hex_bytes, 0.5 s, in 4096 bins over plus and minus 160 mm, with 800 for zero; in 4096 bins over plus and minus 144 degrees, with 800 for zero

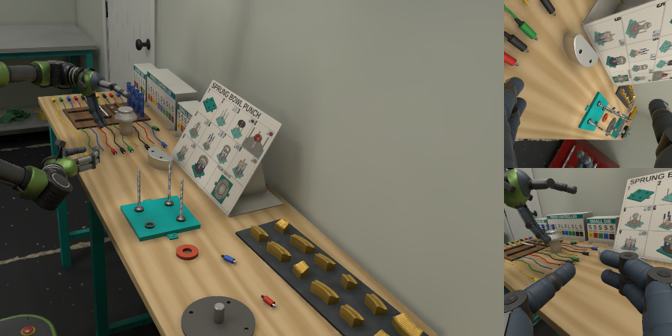R -417 663 1369, 40 -1 92, 92 0 -40, 26, tips 0 -22 145, 12 21 147, -12 21 147. L -398 616 1607, 73 61 -30, 59 -79 -17, 126, tips 0 75 145, 12 -74 147, -12 -74 147. Base. Camera 783, 4 44 90, 100 -9 0

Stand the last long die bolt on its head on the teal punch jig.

8007FD803800800800CB28008008008008008008008008008037FD7FE8008008000008008008008008008008008008007AFF64802
